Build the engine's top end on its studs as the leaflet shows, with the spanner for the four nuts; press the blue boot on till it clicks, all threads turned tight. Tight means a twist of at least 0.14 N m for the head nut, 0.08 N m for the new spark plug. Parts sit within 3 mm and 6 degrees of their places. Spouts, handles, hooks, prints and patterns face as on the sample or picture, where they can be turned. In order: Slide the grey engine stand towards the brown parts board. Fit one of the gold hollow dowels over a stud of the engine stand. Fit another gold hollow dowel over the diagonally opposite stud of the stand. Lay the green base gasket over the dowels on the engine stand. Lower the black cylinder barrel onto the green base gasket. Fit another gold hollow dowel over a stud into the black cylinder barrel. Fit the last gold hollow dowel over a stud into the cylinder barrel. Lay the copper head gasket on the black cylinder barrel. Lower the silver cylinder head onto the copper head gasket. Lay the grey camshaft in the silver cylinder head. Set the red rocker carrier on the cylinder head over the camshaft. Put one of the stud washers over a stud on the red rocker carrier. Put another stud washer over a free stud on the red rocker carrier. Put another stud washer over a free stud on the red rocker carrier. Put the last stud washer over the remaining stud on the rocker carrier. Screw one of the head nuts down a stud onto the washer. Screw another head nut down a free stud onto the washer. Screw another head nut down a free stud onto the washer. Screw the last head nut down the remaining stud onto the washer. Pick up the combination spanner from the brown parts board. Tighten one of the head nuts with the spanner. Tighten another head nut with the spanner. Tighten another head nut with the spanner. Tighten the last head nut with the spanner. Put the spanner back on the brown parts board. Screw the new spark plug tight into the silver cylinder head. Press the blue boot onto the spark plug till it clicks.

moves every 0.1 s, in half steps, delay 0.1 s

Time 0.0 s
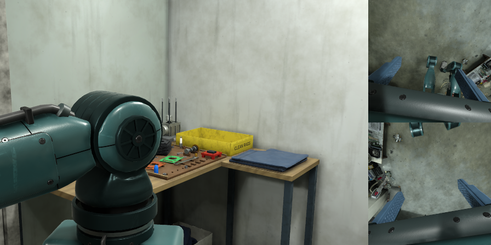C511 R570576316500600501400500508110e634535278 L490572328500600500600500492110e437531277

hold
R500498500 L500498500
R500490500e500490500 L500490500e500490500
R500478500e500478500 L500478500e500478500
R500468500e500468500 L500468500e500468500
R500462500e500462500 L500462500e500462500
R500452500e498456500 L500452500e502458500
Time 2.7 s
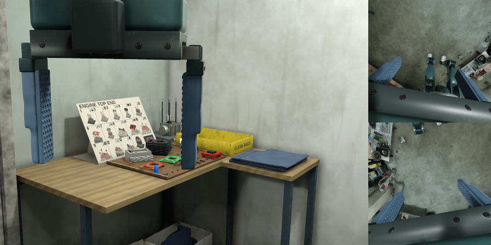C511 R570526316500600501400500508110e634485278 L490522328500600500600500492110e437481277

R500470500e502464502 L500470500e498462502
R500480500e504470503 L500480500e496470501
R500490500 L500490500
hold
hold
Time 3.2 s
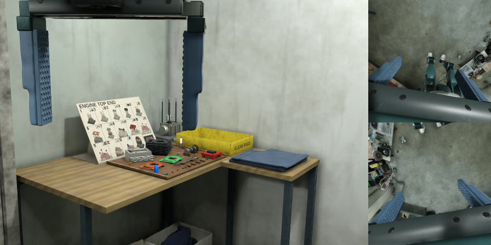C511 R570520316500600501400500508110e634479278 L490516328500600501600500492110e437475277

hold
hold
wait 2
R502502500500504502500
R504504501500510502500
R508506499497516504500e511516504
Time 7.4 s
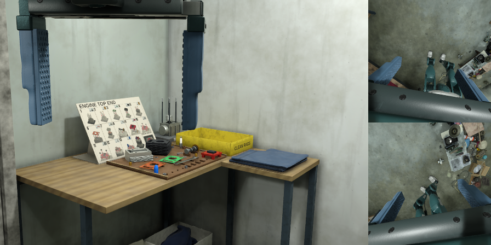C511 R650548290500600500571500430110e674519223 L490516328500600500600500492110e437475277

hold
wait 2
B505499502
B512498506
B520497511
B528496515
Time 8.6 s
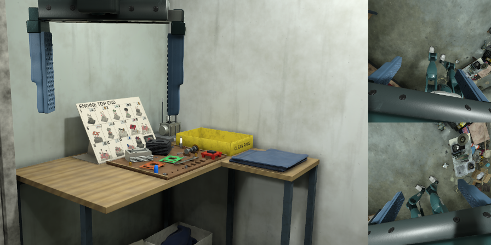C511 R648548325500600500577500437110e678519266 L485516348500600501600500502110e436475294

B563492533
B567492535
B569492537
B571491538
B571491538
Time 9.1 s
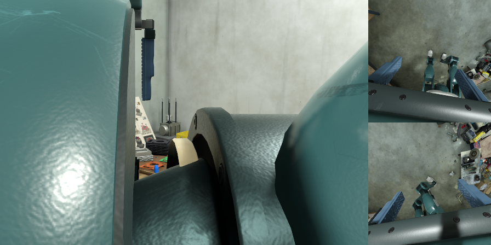C511 R640549368500600500584500446110e678519309 L475516372500600501599500513110e434475311

B570492537
B569492536
B567492536
B563492534
B559492531
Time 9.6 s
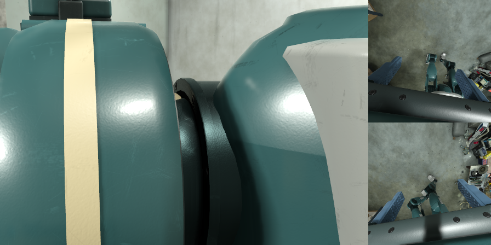C511 R624549419500600500591500458110e670519365 L460516400500600501596500527110e428475333

B554493528
B549494526
B542494523
B535495519
B528496515
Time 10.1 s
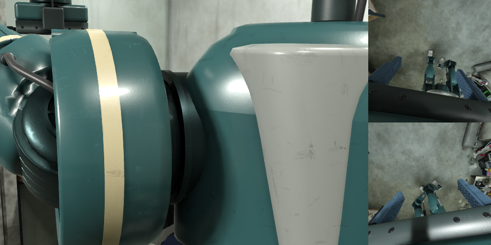C511 R607549455500600500595500468110e659519405 L447516419500600500593500537110e422475349

B520497511
B512498507
hold
B503498502
B507494504
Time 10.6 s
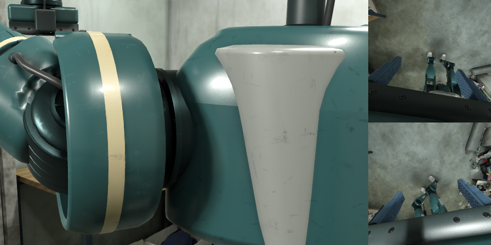C511 R601549467500600500596500472110e654519419 L442516425500600500591500540110e419475354

B514490508
B520486512
B525482515
B529479518
B534476521
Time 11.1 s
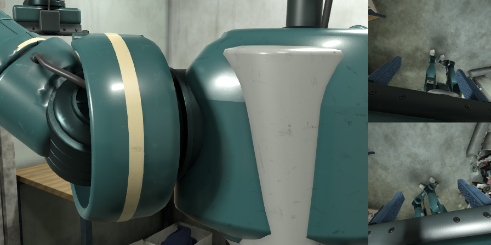C511 R599548478500600500597500475110e654519432 L441516431500600501590500544110e421475359

B538473524
B542471526
B544469528
B547467529
B550465531
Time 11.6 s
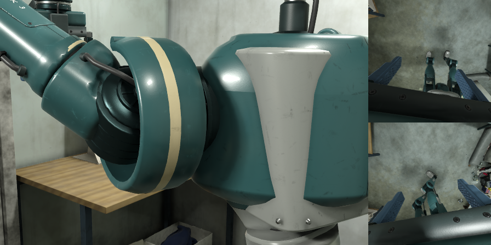C511 R591548512500600500599500485110e649519477 L439516449500600501585500553110e426475378

B551464532
B552463533
B553463532
B554463533
B553463533
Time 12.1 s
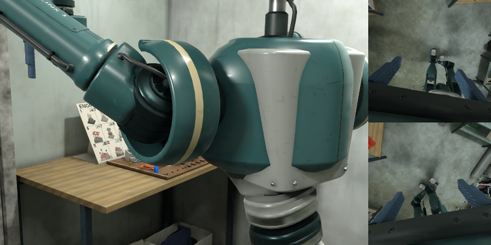C511 R578548547500600500600500496110e641519514 L434516467500600501579500561110e429475394

B551464532
B549466530
B547467529
B544469527
B540471525
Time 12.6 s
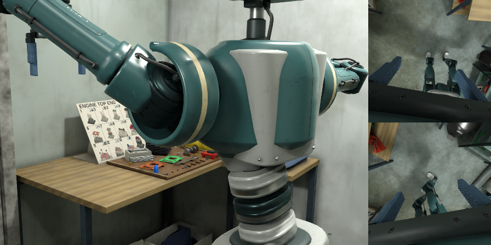C511 R558549586500600500600500509110e623519565 L425516489500600501570500571110e430475417

B537474523
B533477521
B529480518
B523483515
B518486512
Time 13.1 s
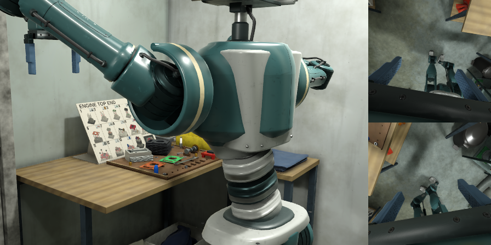C511 R544549609500600500599500517110e611519591 L419516502500600500565500576110e429475429

B513490508
B508494505
hold
B501498501
B501496502
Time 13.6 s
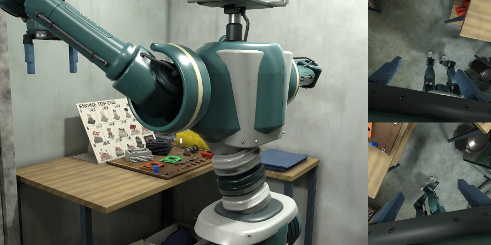C511 R539549615500600500598500519110e608519598 L417516505500600500563500578110e429475432

B503493504
B505490506
B507487507
B508484508
B509481510
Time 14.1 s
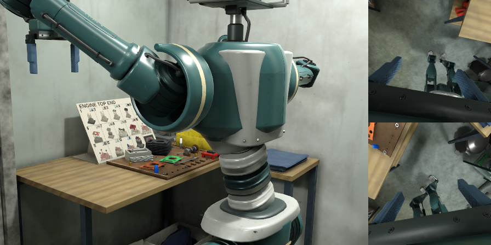C511 R538548620500600500598500521110e607519605 L418516508500600501561500579110e432475436

B510479512
B511477513
B512474514
B513472515
B514470516
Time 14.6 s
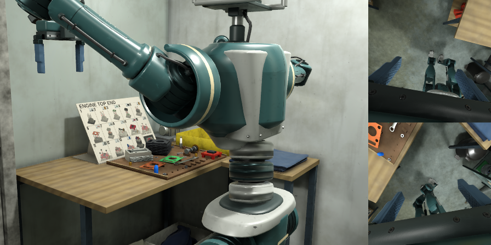C511 R535548632500600500597500525110e605519619 L420516515500600501558500581110e436475443

B515469517
B516467518
B517466519
B518464520
B518463520
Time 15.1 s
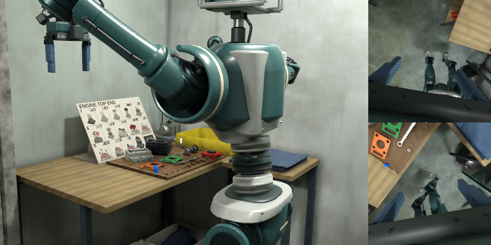C511 R529548652500600500595500532110e598519647 L422516527500600501552500586110e445475458

B518462521
B518461521
B519461521
B519461522
B519460522
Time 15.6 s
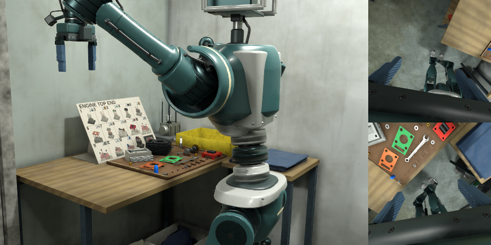C511 R521548674500600500592500539110e590519674 L424516540500600501545500589110e452475473

B519460522
B519461521
B519461521
B519461521
B519462521
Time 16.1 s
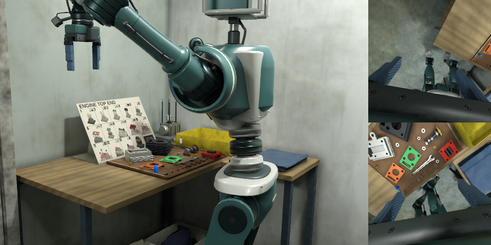C511 R510548695500600500589500546110e579519701 L425516554500600501538500593110e458475489

B518464520
B517465519
B516466519
B515468518
B514470517
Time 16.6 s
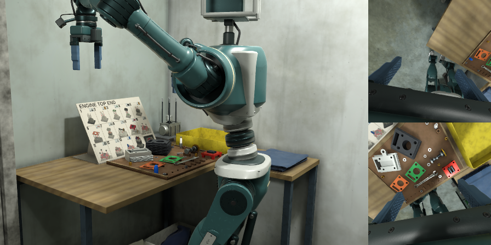C511 R500548712500600500585500552110e570519719 L424516565500600501531500595110e461475501

B514472515
B513474514
B512476513
B510478512
B509480511
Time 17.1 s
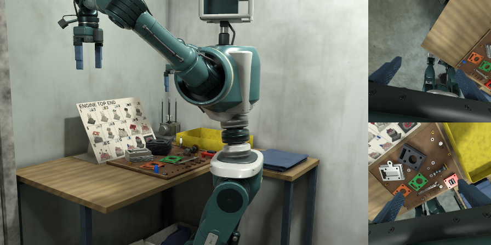C511 R489549726500600500582500557110e559519740 L423516576500600500525500597110e464475515

B508483509
B507486508
B505489506
B504492505
B502494503
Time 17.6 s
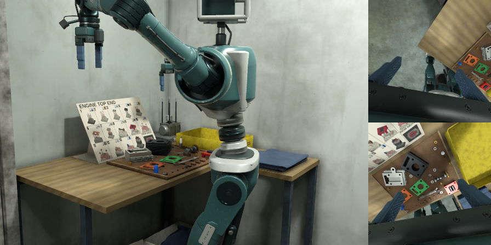C511 R484549733500600500580500560110e554519747 L422516581500600500523500597110e465475520

hold
hold
hold
hold
hold
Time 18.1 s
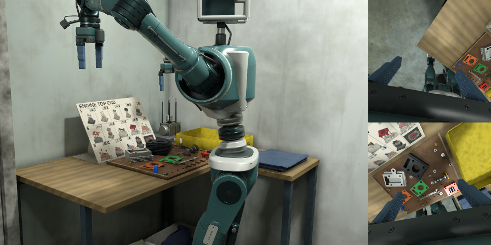C511 R484548734500600500580500560110e553519748 L423516581500600500522500598110e466475521

R500498502500500500460
R501488506500500500460
R499476516502498500460
R497470542505492505460
R494472570510484510460
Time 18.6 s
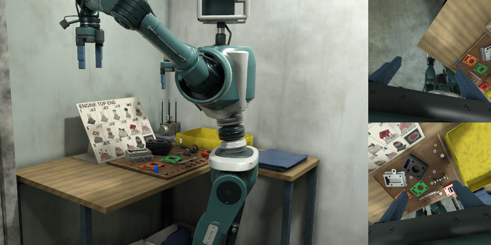C511 R484545737499600501579500561082e553520749 L423516581500600500522500598110e466475521

R493482598517476517460
R491492614524468524462
R490500620527462529500
R488504620527458533500
R486512617524456537500
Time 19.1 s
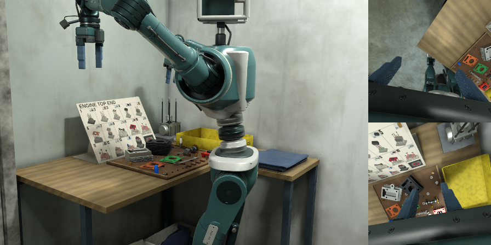C511 R481542762480597515563501578041e563513746 L423516581500600500522500598110e466475521

R485516613522456540500
R485520611517458543500
R487526609515458543500
R490536608513460541500
R489542600510466538500
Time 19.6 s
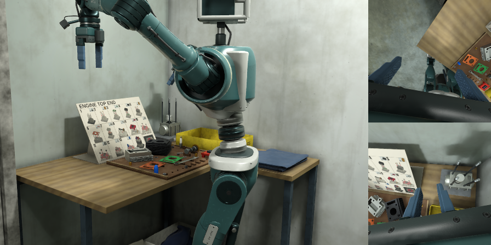C511 R477547795438577514523501597030e571512743 L423516581500600501522500598110e466475521

R490550581505474529500
R492552558503480521500
R495544532502488513500
R497530516503494507500
R501518504
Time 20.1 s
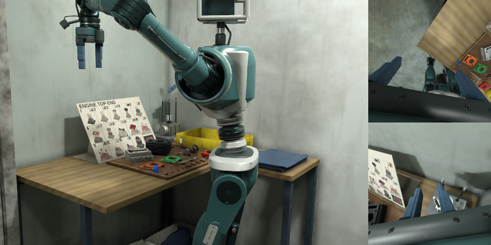C511 R475559811422563503504500600030e560519747 L422516582500600500522500598110e466475521

R500506500
hold
hold
R500510500500502500485
R502520500
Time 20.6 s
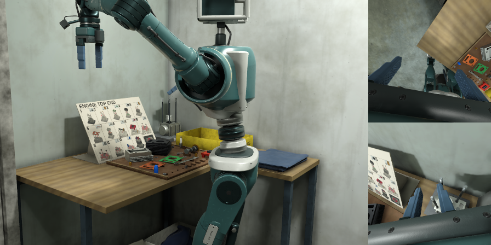C511 R475561811422562503503500600030e560519747 L422516581500600500522500598110e466475521

R502526498
R500530500
R500542500
R500552500
R500560500
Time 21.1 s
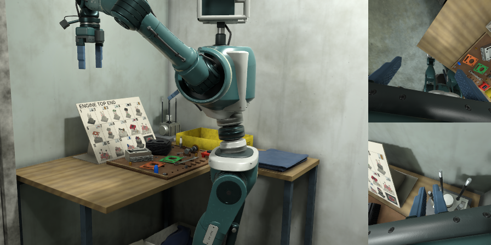C511 R476570811422562503504500600015e559520747 L422516581500600500522500598110e466475521

R500562500
R500562500
R500562498
R500562500500500498500
R500562502
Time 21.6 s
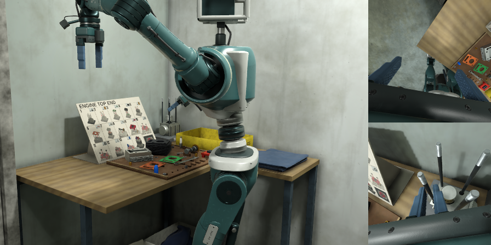C511 R475588811422562503504500600015e552525749 L423516581500600500522500598110e466475521

R500562500
R500558500
R502546500
R502532500
R500514500
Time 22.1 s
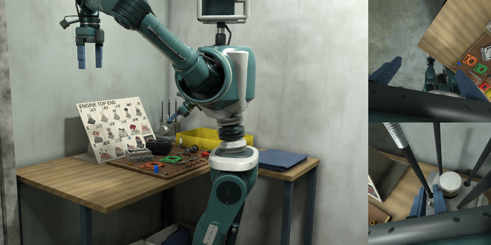C511 R476601811422563503504500600015e546531749 L422516581500600500522500598110e466475521

hold
R500500500
hold
R500500500500500500485
hold
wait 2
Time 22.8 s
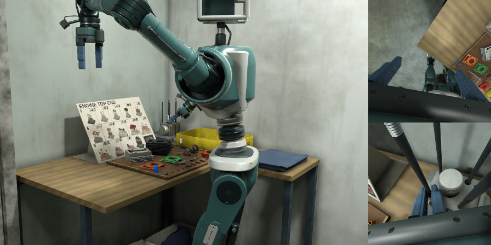C511 R476603811422563503504500600008e545533748 L423516581500600500522500598110e466475521

hold
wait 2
R499500494
R496498487
R494500479
R489500468
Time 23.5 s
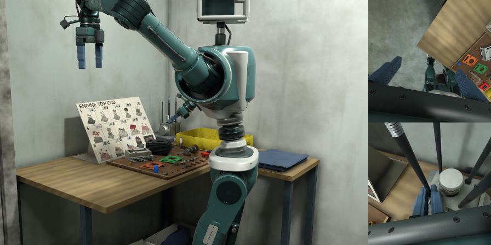C511 R476603811422563505506500600008e547531749 L422516582500600500522500598110e466475521

R487500457
R485500447
R481500436
R478500427
R475500421
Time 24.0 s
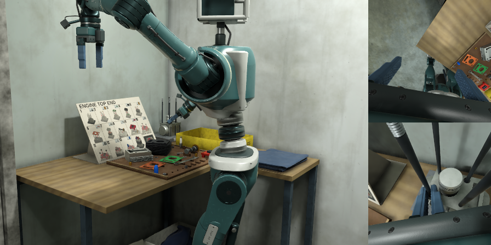C511 R476603809423563508510499599008e551528749 L423516583500600500522500598110e466475521

R473500420
R469500422
R466498423
R465498423
R463498423
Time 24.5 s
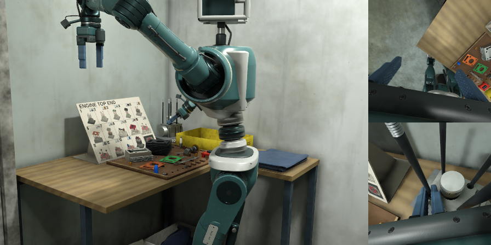C511 R475603802423563509511499599008e555524748 L423516583499600500522500598110e466475521

R461498422
R459498420
R456498415
R454498413
R454500411
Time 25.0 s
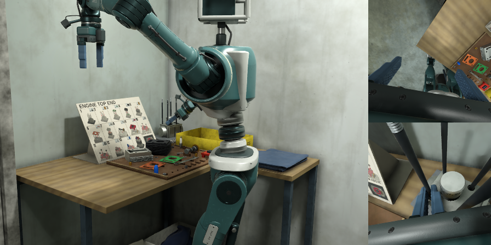C511 R474602797423563512513497599008e559521748 L423516583499600500522500598110e466475521

R454500411
R456500413
R455500417
hold
hold
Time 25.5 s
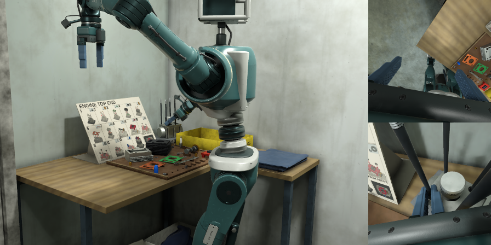C511 R472602792423563513514497599008e560520747 L423516583499600500522500598110e466475521

hold
hold
R466500448494478499500
R473500459494484499500
R479500470498490498500
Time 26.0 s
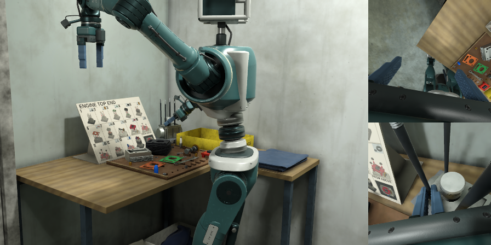C511 R472602790422561512512496599008e560520747 L423516582499600500522500598110e466475521

R483500479498496498500
R490500488497504495500
R493498495501506492500
R496498501505502497500
R499498506506502499500
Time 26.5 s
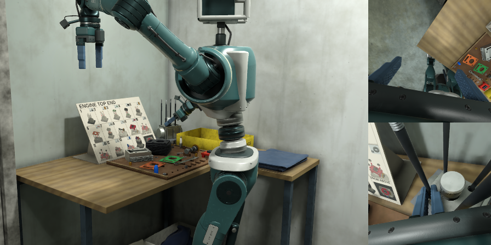C511 R473603791423562514517499599008e560520747 L423516581500600500522500598110e466475521

R499498506506502499500
hold
hold
R499498506504502499510
R499498506504502499508
R499498504504500501500
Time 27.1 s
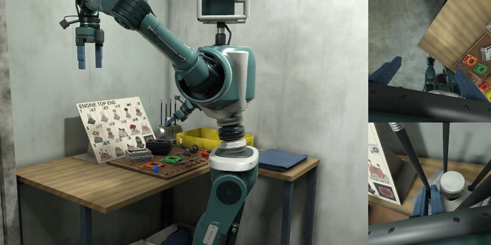C511 R473603791423562515518499598014e560520747 L423516581500600500522500598110e466475521

R500500502502500500500
R498500502500500500500
R500500500
R506500499
R513500496
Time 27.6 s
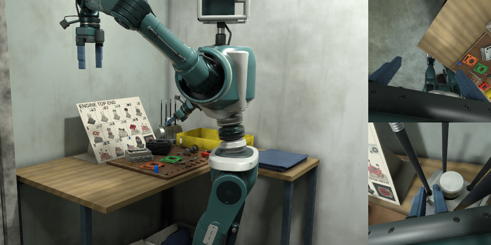C511 R473603791423562515518498598016e560520747 L423516581500600500522500598110e466475521

R522498492
R530498491500498502500e525494494
R538496490500498510500
R544496489499500516500
R542496493500500514500
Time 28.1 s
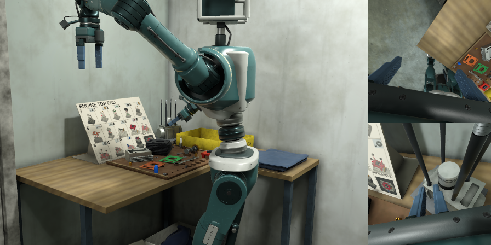C511 R481602789420559515517499598016e567518745 L422516581500600500522500598110e466476521

R532498493502500511500
R517500497501500506500
hold
hold
hold
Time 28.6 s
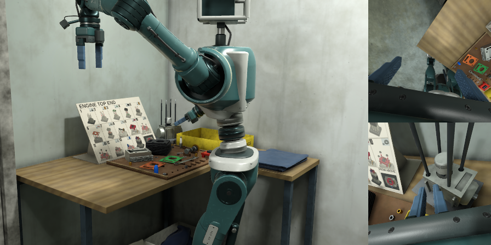C511 R486601788416553515517500598016e570518744 L423516581500600500522500598110e466476521

R501500506501502504540
R504500513501504506540
R503500517503504509540
R503500517503504509540
R505500519503506509540
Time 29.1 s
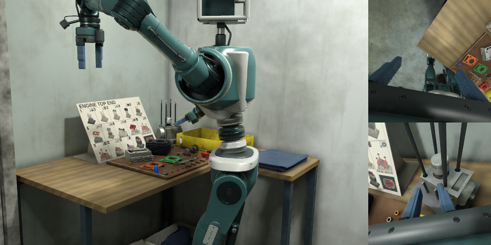C511 R487602791414548518520499598041e569520744 L423516581500600500522500598110e466476521

R505500519503506509540
R503500519503506509540
R497500518501504508537
R491500519501504508500
R485500518501504506500
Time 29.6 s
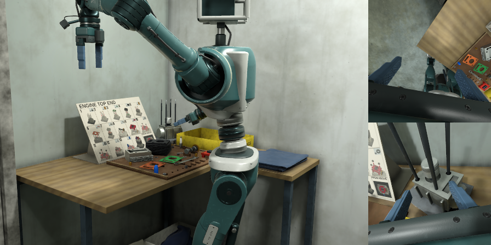C511 R487601795412542522524500597081e567521745 L423516581500600500522500598110e466476521

R477500516
R472500511
R470500509
R470502509
R470502509
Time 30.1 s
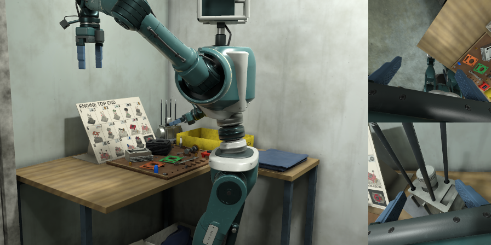C511 R480601799411539524526500597100e560524747 L423516581500600500522500598110e466476521

R470502507
R472502507
R477500506
R485500504
hold
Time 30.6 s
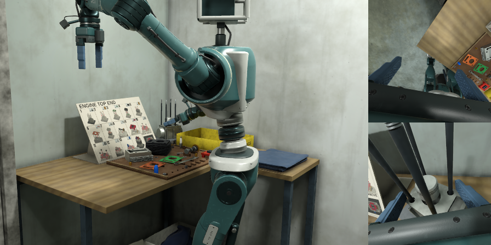C511 R474602801411539524526500597100e555525748 L422516581500600500522500598110e466476521

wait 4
R502500500
hold
hold
hold
R500500500502500500460
R500500500502500500460
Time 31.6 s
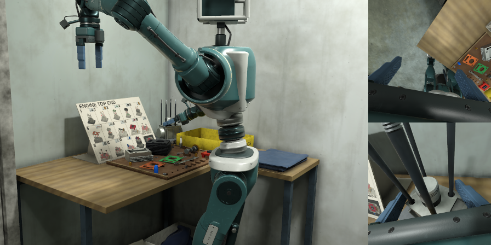C511 R473602801411539524526499597099e555525748 L423516581500600500522500598110e466476521

R500502500500500500460
R500500500500500500460
R500500500500500500490
R500500500500500500490
R500500500500500500490
hold
R498500498500498500500
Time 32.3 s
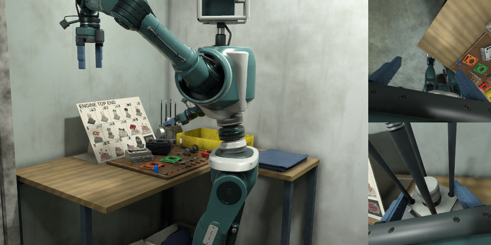C511 R473602801411539524526499597089e555525748 L422516581500600500522500598110e466476521

R495500491500494500500
R489500484500490500500
R484498475500484500500
R477498468500478502500
R473498459500472502500
